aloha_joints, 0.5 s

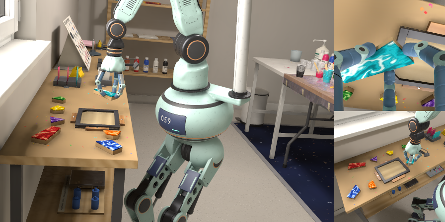R joints 30 7 140 9 25 -68, 239 -155 78, -1 -1 -100, 87 50 -1, 44, tips 0 -30 146, 25 15 146, -26 15 146. Torso joints 233. Base. Camera 1357 1045 499, -74 -61 -28, -65 75 10
[0.524, 0.116, 2.445, 0.164, 0.438, -1.191, 0.31, 0.000, -0.030, 0.146, 0.025, 0.015, 0.146, -0.026, 0.015, 0.146, 0.233, 0.000, 0.000, 0.000]

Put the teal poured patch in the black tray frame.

[0.195, 0.222, 2.275, 0.051, 0.484, -0.055, 0.20, 0.000, -0.027, 0.145, 0.022, 0.013, 0.145, -0.022, 0.013, 0.145, 0.233, 0.000, 0.000, 0.000]
